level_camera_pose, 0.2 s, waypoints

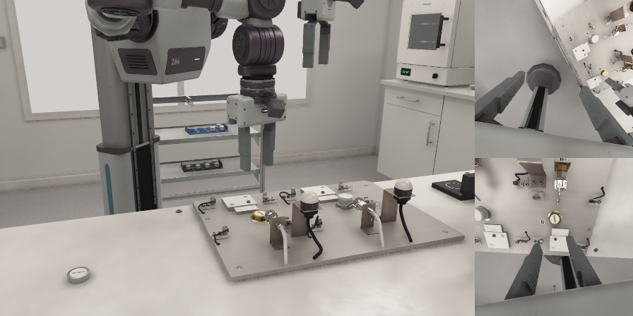R 36 247 743, 0 100 0, -82 0 -58, 43. L 181 61 958, 0 100 0, -47 0 -88, 104. Camera 344, 0 29 96, 100 0 0
R509562436500600500418500442043 L545515489500600500453500412104

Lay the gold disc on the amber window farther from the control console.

done
